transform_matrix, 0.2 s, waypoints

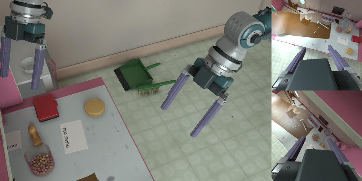R 489 -275 365, 49 -4 -87, -7 -100 0, 80. L 438 108 335, 44 -32 -84, -44 -89 11, 80. Camera 863 155 869, -64 -23 -73, -36 93 2
right matrix: 0.869 -0.067 0.489 0.489 -0.056 -0.998 -0.037 -0.275 0.491 0.005 -0.871 0.365; gripper: 0.080
left matrix: 0.782 -0.444 0.438 0.438 -0.323 -0.889 -0.325 0.108 0.534 0.113 -0.838 0.335; gripper: 0.080

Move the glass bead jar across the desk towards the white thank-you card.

right matrix: 0.870 -0.067 0.489 0.488 -0.056 -0.998 -0.036 -0.274 0.490 0.004 -0.872 0.352
left matrix: 0.782 -0.444 0.438 0.438 -0.323 -0.889 -0.324 0.108 0.533 0.112 -0.839 0.322
